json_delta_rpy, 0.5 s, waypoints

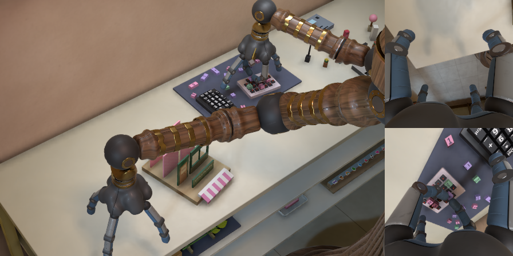R 551 -457 58, 3 5 -100, 79 -61 0, 8, tips 0 -14 163, 121 0 174, 0 14 163, -121 0 174. L 630 358 157, 0 0 -100, 0 -100 0, 195, tips 0 110 179, 110 0 179, 0 -110 179, -110 0 179. Base. Camera 151 1156 1469, 25 -65 -72, -92 -39 3

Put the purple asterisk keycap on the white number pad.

{"right": {"position": {"x": 0.0, "y": -1.0, "z": -14.3}, "rotation": {"roll": 0.0, "pitch": 0.0, "yaw": -0.1}, "grip": 0.00, "thumb": {"thumb_x": 0.0, "thumb_y": 2.4, "thumb_z": -2.0}, "index": {"index_x": 8.2, "index_y": 0.0, "index_z": -4.2}, "middle": {"middle_x": 0.0, "middle_y": -2.4, "middle_z": -1.8}, "ring": {"ring_x": -8.3, "ring_y": 0.0, "ring_z": -4.7}}, "left": {"position": {"x": 0.1, "y": 0.3, "z": -0.2}, "rotation": {"roll": -0.1, "pitch": -0.1, "yaw": 0.0}}, "base": {"forward": -0.1, "left": 0.0, "turn_left": 0.0}}
